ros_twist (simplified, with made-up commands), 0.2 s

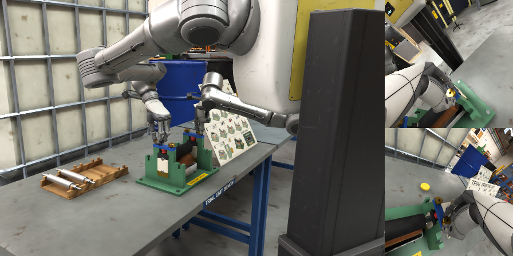R 612 -38 179, -1 0 -100, 96 -27 -1, 17, tips 16 34 134, 26 67 135, 6 66 135, -11 46 60. L 567 167 179, 0 0 -100, 95 30 0, 17, tips 16 -33 134, 25 -67 135, 6 -66 135, -11 -47 60. Base. Camera -534 568 539, 87 -43 -26, -44 -90 2

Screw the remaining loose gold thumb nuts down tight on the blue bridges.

right_twist: {linear: {x: 0.000, y: 0.000, z: 0.000}, angular: {x: 0.00, y: 0.00, z: 0.00}}
right_gripper: {position: 0.004}
right_thumb: {thumb_x: -0.005, thumb_y: -0.124, thumb_z: 0.041}
right_index: {index_x: 0.015, index_y: 0.070, index_z: 0.022}
right_middle: {middle_x: 0.000, middle_y: 0.051, middle_z: 0.018}
right_ring: {ring_x: 0.000, ring_y: 0.000, ring_z: 0.000}
left_twist: {linear: {x: 0.000, y: 0.000, z: 0.000}, angular: {x: 0.00, y: 0.00, z: 0.00}}
left_gripper: {position: 0.004}
left_thumb: {thumb_x: 0.005, thumb_y: 0.084, thumb_z: 0.024}
left_index: {index_x: 0.007, index_y: -0.052, index_z: 0.015}
left_middle: {middle_x: -0.002, middle_y: -0.042, middle_z: 0.016}
left_ring: {ring_x: 0.000, ring_y: 0.000, ring_z: 0.000}
cmd_vel: {linear: {x: 0.000, y: 0.000}, angular: {z: 0.00}}
